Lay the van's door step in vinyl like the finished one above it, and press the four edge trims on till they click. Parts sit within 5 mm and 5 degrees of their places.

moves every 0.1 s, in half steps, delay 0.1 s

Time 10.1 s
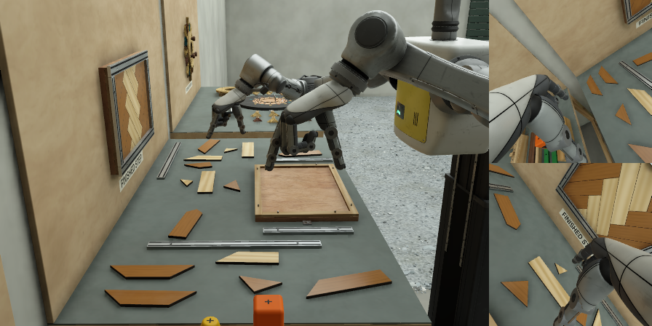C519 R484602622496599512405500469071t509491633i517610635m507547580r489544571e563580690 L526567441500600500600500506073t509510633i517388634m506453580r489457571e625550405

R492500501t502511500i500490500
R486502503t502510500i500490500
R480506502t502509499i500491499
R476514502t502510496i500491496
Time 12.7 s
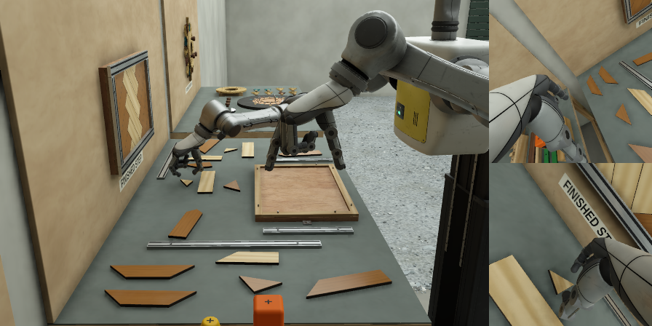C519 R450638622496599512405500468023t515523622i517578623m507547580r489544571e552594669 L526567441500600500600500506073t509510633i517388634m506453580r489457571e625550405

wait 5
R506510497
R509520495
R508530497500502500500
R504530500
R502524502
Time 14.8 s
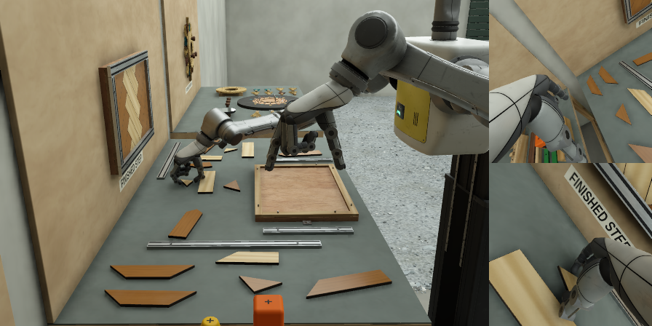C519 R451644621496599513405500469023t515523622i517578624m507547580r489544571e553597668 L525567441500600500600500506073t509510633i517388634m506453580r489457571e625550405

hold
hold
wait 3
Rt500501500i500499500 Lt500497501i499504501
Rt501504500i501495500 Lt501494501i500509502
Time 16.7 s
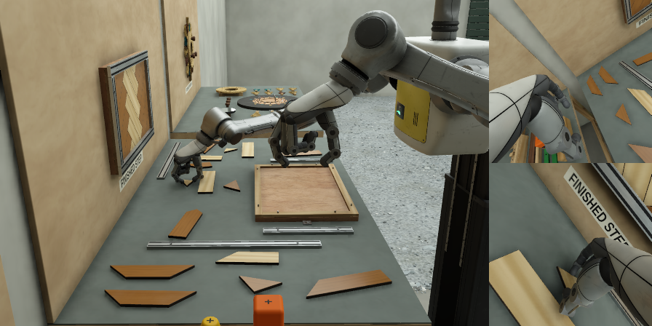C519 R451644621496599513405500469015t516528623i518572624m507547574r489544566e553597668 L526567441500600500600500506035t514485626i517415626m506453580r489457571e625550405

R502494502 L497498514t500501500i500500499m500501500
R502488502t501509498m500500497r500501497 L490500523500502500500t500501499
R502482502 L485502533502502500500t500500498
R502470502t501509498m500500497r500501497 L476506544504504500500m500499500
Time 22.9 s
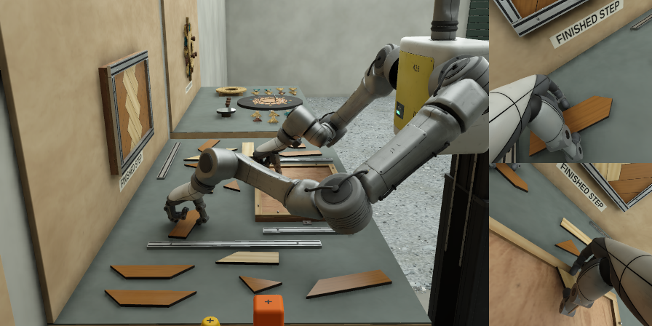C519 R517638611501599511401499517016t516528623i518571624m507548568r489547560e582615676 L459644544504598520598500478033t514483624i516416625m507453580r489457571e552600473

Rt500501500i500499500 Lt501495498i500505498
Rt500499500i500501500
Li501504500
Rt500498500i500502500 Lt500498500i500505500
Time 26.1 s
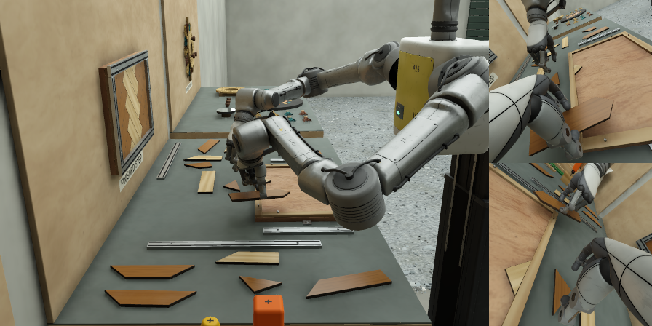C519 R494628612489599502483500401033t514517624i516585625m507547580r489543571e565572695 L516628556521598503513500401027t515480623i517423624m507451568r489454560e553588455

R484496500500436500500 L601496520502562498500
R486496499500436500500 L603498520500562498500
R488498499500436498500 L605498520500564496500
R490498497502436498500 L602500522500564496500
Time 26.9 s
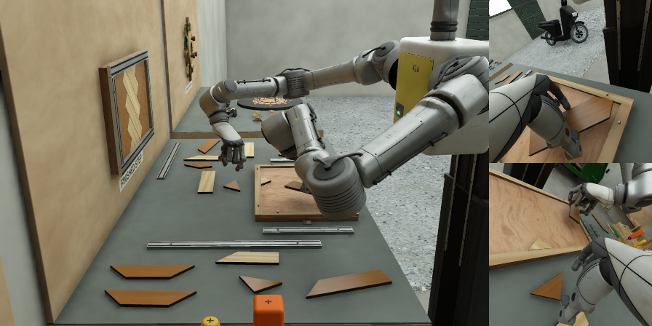C519 R488628612492599492568499427033t514517624i516585625m507547580r489543571e546571677 L554630564517598487435501424027t515480623i517423624m507451568r489454560e546589469

R498500498504438500500 L534526505
R500500498504436500500 L514524501500506500500
R500502496504436500500e455476443
R500506496504438500500e455456447 L502502498
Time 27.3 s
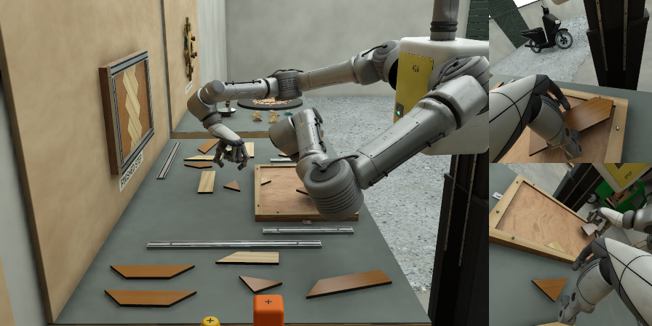C519 R488628611496599489593500464033t514517624i516585625m507547580r489543571e538569667 L558634565516598485428501430027t515480623i517423624m507451568r489454560e547592472

R500508498504440500500e461450452 L502498498
R502516498502444500500e465462452
R502528498502458500500e476480459
R502538498502474500500e481496464
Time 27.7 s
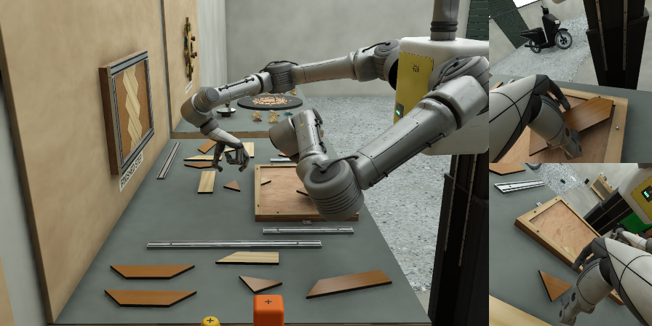C519 R488632611500599489600500501033t514517624i516585625m507547580r489543571e532561659 L558634565516598485428501430027t515480623i517423624m507451568r489454560e547592472

R504538498502488500500e490508475
R504530500
R502514500
R502502498
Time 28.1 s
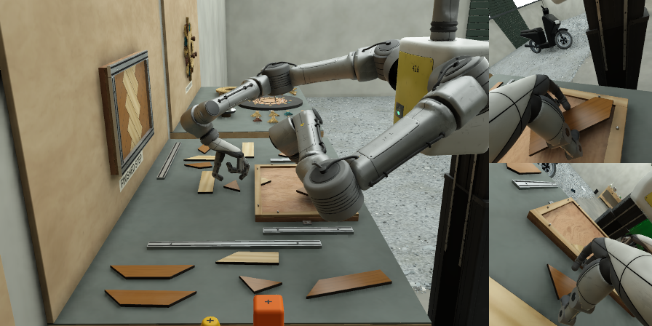C519 R488639611501599490600500507033t514517624i516585625m507547580r489543571e531563656 L558634565516598485428501430027t515480623i517423624m507451568r489454560e547592472

hold
hold
R500510498 L502508498
R500522498 L500516498498500498500
R500524498 L500514498
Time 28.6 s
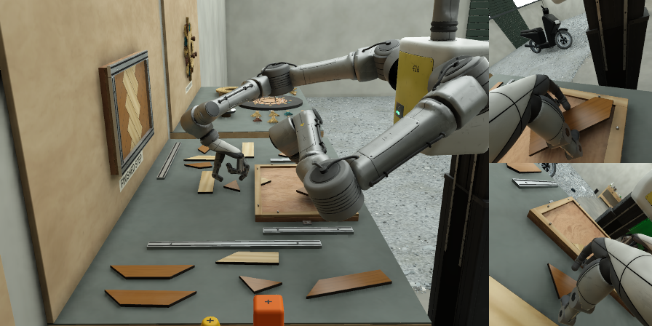C519 R488640611501599490600500507033t514517624i516585625m507547580r489543571e531564655 L558636565517597485428501430027t515480623i517423624m507451568r489454560e547593472

R502516500500500502500 L502508498
R502508498 L504506498
L504508498
L504508498
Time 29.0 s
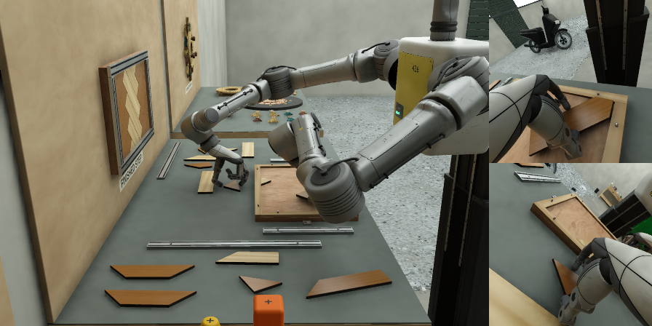C519 R488644611500599490600500507033t514517624i516585625m507547580r489543571e531566654 L558638564518597484428502430027t515480623i517423624m507451568r489454560e547594472

L504508496
hold
L502500496
hold
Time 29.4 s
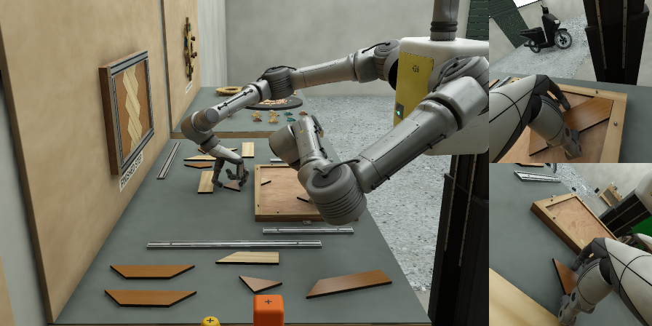C519 R488644611500599490600500507033t514517624i516585625m507547580r489543571e531566654 L559640564517597484428502430027t515480623i517423624m507451568r489454560e548594472

hold
Rt500502498i500498498 Lt502491499i501510497
Rt501505498i501495498 Lt500497499i500503499
Ri501495499 Lt500501500i500499500
Rt501504500i501495500
Ri500495500 Lt500501500i500498500
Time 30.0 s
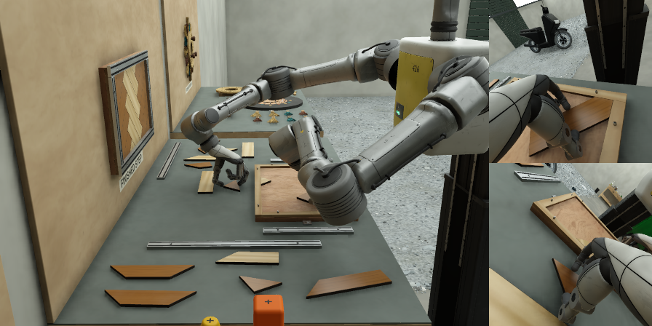C519 R488644611500599490600501507026t515521622i517580623m507547580r489543571e531566654 L559639564517597484428502430027t515480623i517422624m507451568r489454560e548594472

Rt500498501i500499500 Lt500503501i500496500m500501502r500501502
Rt500502500i501496499m500500499r500500499 Lt499505503i499494501m500501506r500501505
Rt500503500m500500497r500500497 Lt499503502m500500506r500503507
Rt500506499i500495499 Lt500501500i499497501m500500507r500502507
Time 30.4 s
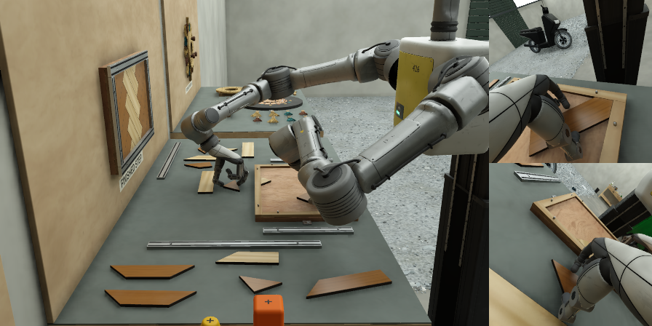C519 R488644611500599490600501507025t515521623i517578623m507547580r489543571e531566655 L559639564517597484428502430033t514484625i517417624m507452572r489455564e548594472

Ri500495499m500500497r500500497 Lt500499499m500501506r500501505
Rt501506499i501494499m500500497r500501498 Lm500501505r500500503
R502496500t501507498i501493498m500500497r500501498 L502492500r500500502
R502494500t501508498i501492498m500500497r500501498 L502484498
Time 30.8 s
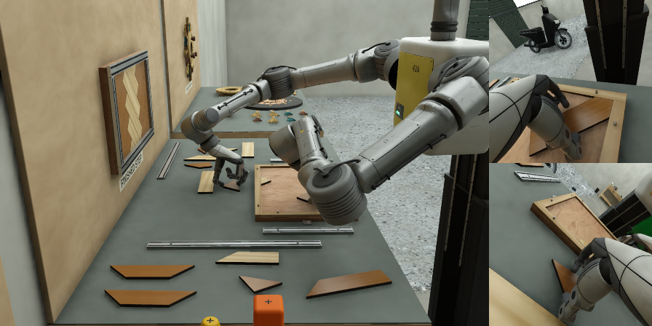C519 R488644611500599490600500507025t515521623i517578624m507547575r489544567e531566655 L559639564517597484428502430033t514483624i516416625m507453579r489457570e548594472

R502486500t501509498i501491498m500500497r500501497 L502474498
R504478498 L502464498
R504464498t501511498i502489497m500501498r500501497 L502454500
R502452498t501510498i502490497m500501498 L502450500
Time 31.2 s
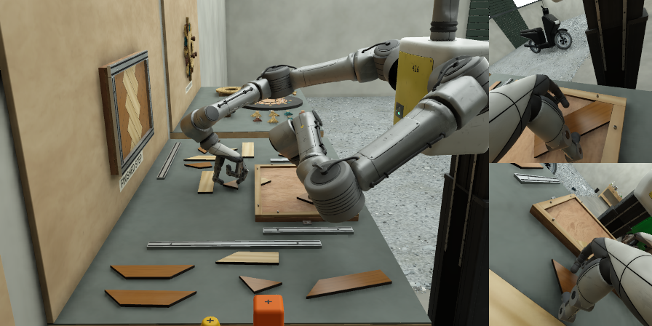C519 R488641611500599490600501507015t516527621i518571622m507547572r489545564e531564656 L559633564517597484428502430033t514483624i516416625m507453580r489457571e546591472

R502440500t500508499i501492498m500501498r500501498 L502458498
R502442498t499499502i499502503m500499509r500498509e498470504 L502470498
R502464500t500500502i499502503e492478495 L502486498
R502488498t500502502i500499503
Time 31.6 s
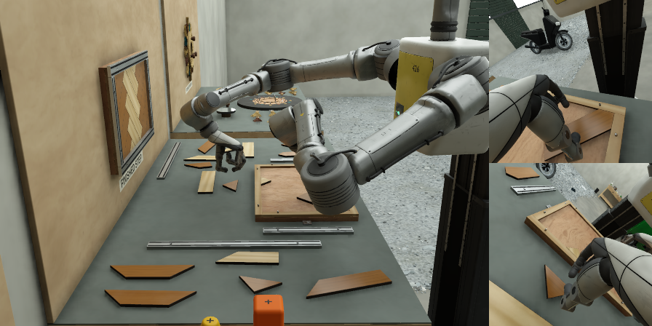C519 R487630611500599490600501507007t517533621i519566622m507547575r489544567e531558658 L558626564517597484428501430033t514483624i516416625m507453580r489457571e544587472

hold
R502498498t501505500i501495500
Rt501505500i500495500
Rt501505500i500495500
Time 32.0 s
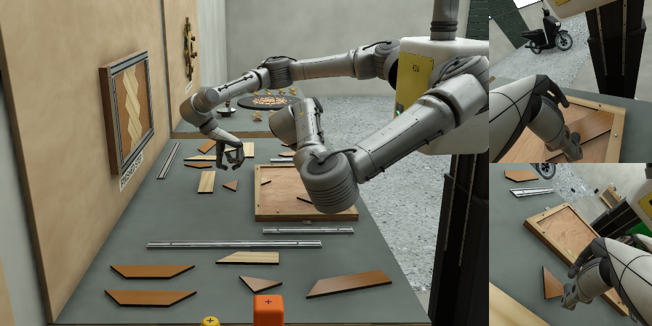C519 R487630611500599490600501507001t517537622i519563624m507547580r489544571e531557658 L558626564517597484428502430033t514483624i516416625m507453580r489457571e544587472

Rt501505500i500495500
Rt500497500i500504500 L500498496
R502498500500504500500t499492500i499509500 L497498490
R502500500500508500500t498489500i498512500 L494498481502496502500
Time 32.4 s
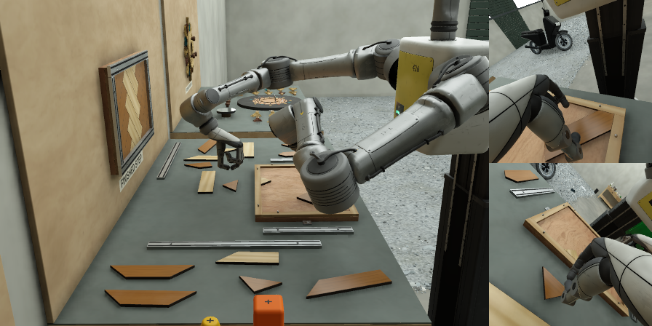C519 R488630611500599490600500506000t518540622i519561624m507547580r489544571e531557658 L558626564517597484428502430033t514483624i516416625m507453580r489457571e544587471

R502504502500514500500t498489500i498512500 L487500471502494502500
R502506502500518500500t498489500i498511499 L482500460504494504500
R502508502500524500500t498489500i499511499 L473500447504492504500
R502514502500524500500t498489501i499510501 L468500437504490504500
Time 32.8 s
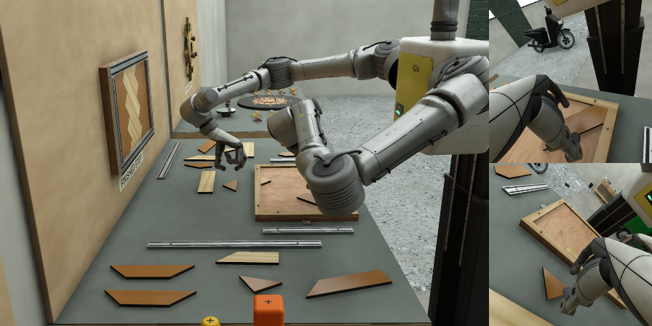C519 R487631612499599490600500496019t516526622i517576624m507547580r489544571e532559660 L555626557516598487431501427033t514483624i516416625m507453580r489457571e548586462

R502526502500518500500 L461502424504488504500
R502532502500510500500t499496501 L456504413505486507500
R502530500 L449506403505484509500
R502520498 L446506396505482509500
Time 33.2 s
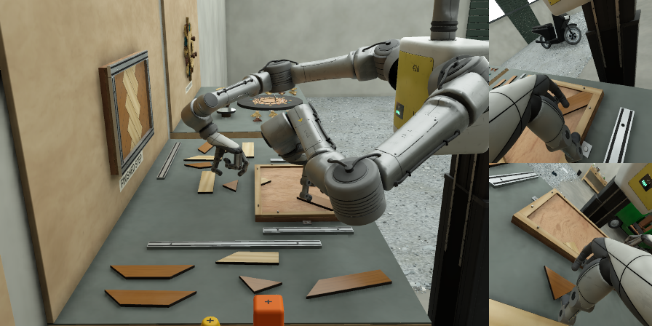C519 R487637612499599490599500484032t514517624i516584625m507547580r489544571e533562660 L546627541513599492438502421033t514483624i516416625m507453580r489457571e557583445

R502510498 L446506394505482509500
L446504394505482509500
L444502394503482510500
L444500394503482510500
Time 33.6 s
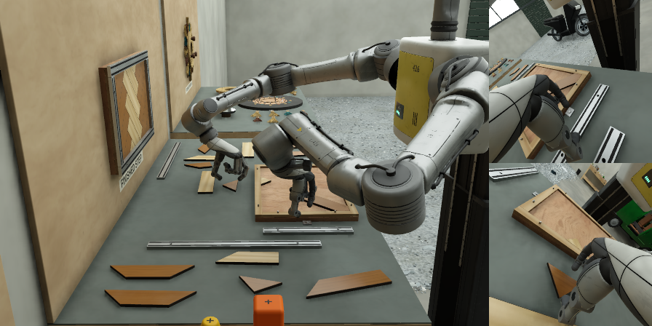C519 R487639612498599490599500484032t514517624i516584625m507547580r489544571e533563660 L535628519508600498449502414033t514483624i516416625m507453580r489457571e570578430

L444498394503482510500
L444498394503484510500
L446498396503484510500
L446500396501482510500
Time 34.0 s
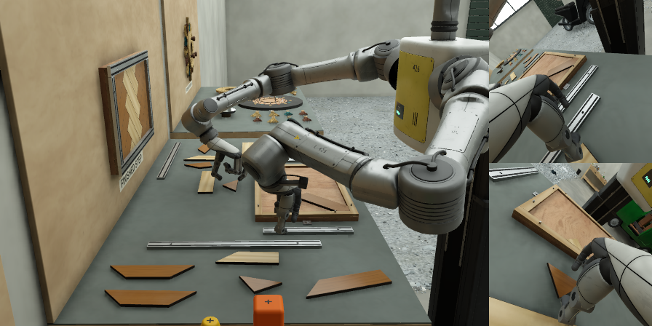C519 R487639612498599490599500484032t514517624i516584625m507547580r489544571e533563660 L523628497501600501460501408033t514483624i516416625m507453580r489457571e579573422

L446500396501482510500
L446502398501482510500
L449508405501484510500e507490493
L456520417501486508500
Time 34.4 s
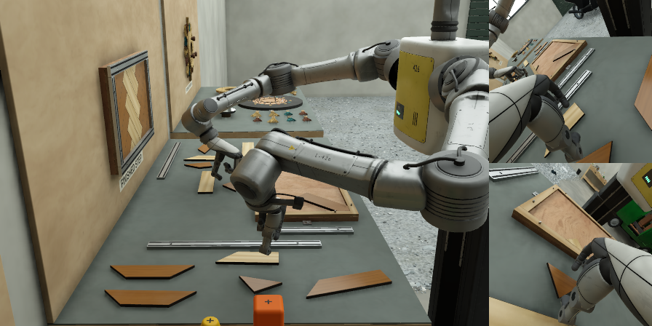C519 R487639612498599490599500484032t514517624i516584625m507547580r489544571e533563660 L511629475494600503472501404033t514483624i516416625m507453580r489457571e584570418

L471536447499490506500
L485544472500494504500
L495538491
L502526500
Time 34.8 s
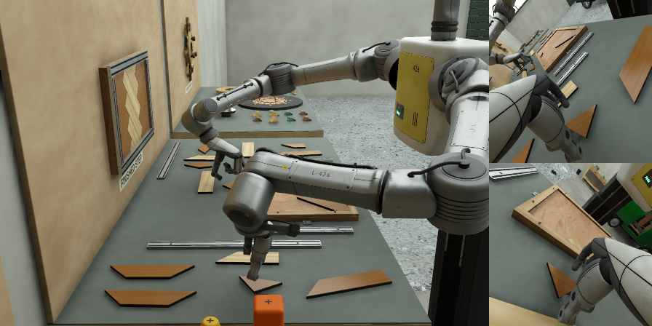C519 R487639612498599490599500484032t514517624i516584625m507547580r489544571e533563660 L505636464490599503478501402033t514483624i516416625m507453580r489457571e585573419

R504498502 L504512504
hold
hold
hold
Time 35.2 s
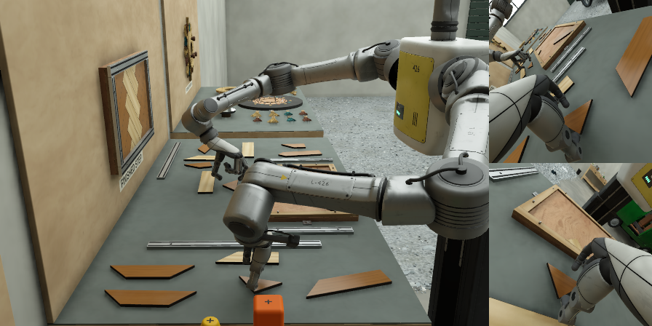C519 R487639612498599490599500484032t514517624i516584625m507547580r489544571e533563660 L506639464490599503478501402033t514483624i516416625m507453580r489457571e585574419

hold
hold
R502498504 L502498504
hold
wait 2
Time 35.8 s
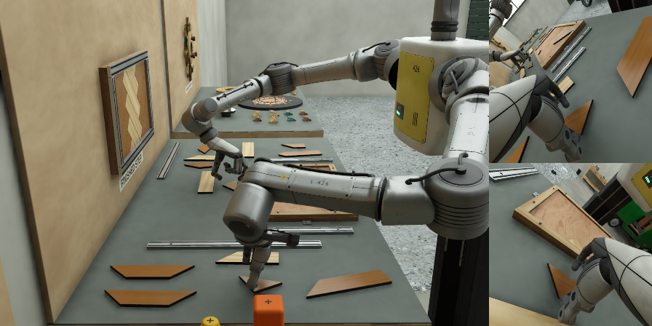C519 R487639612498599490599500484032t514517624i516584625m507547580r489544571e533563660 L505639465490599503478501402033t514483624i516416625m507453580r489457571e585574419

R502512502 L504508502
R502524502498502500500 L506520503498500502500
R502526502 L504522502
R502516502e495506487 L502516502
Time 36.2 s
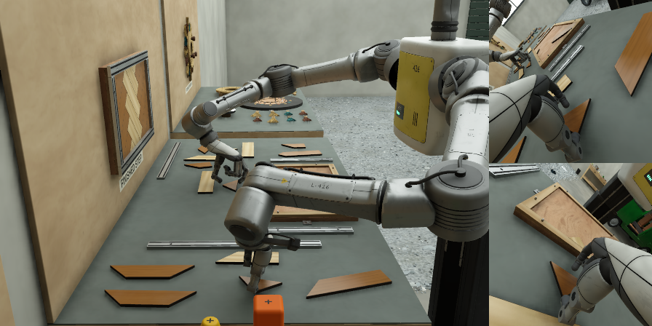C519 R487643613499599489599499483032t514517624i516584625m507547580r489544571e533566659 L506642465489599502478500402033t514483624i516416625m507453580r489457571e585576420

R502508502 L502508500
hold
hold
hold
R502496500502498502500
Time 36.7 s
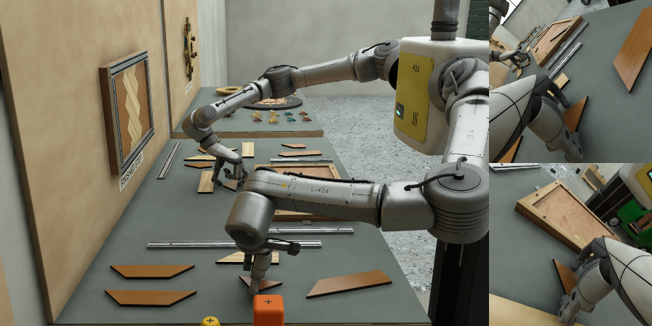C519 R487644613498599489599500483032t514517624i516584625m507547580r489544571e533566659 L506644465489599502478500402033t514483624i516416625m507453580r489457571e585577420

hold
hold
hold
Rt501504498i500496498 Lt501497498i501504498
Rt501506499i500495499 Lt501496498i501505498
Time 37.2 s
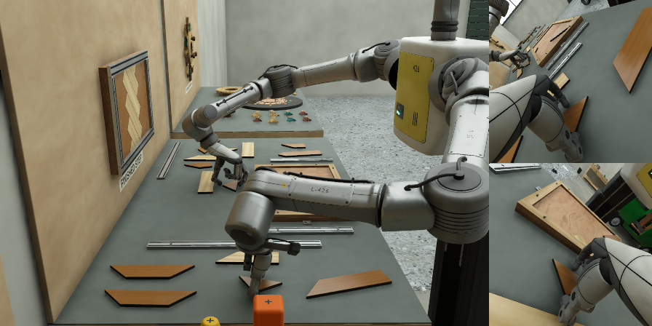C519 R487644612498599490599501484032t514517624i516584625m507547580r489544571e533565659 L506644465489599502478500402033t514483624i516416625m507453580r489457571e585577420

Rt501505499i501495499 Li501505499
Ri500495500 Lt500497500i500504500
Rt499497500i500498500 Li500505500
Rt499500500i501496499m500500499r500500499 Lt500501500i500502500
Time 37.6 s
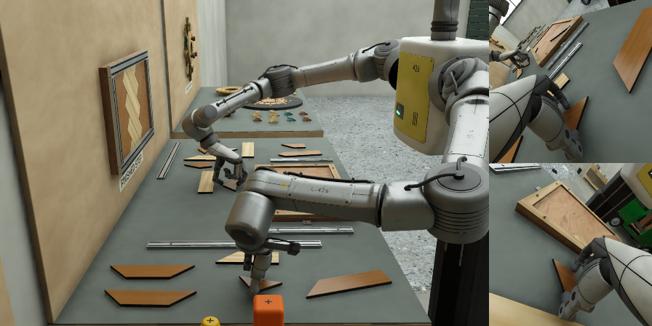C519 R487644612498599490599501484025t515521623i517579624m507547580r489544571e533565659 L506644465489599502478500402026t515479622i517421624m507453580r489457571e585576420

Rt500505500i501494498m500500497r500500497 Lt500498500i501503499
Rt500503500i501496499m500500496 Lt500493499i501507498m500500497r500500497
Rt501506499i501494499r500500497 Lt501489498i502510496
Rt501507498i501493498m500500497r500500497 Lt500489498i501510497m500500496r500500497
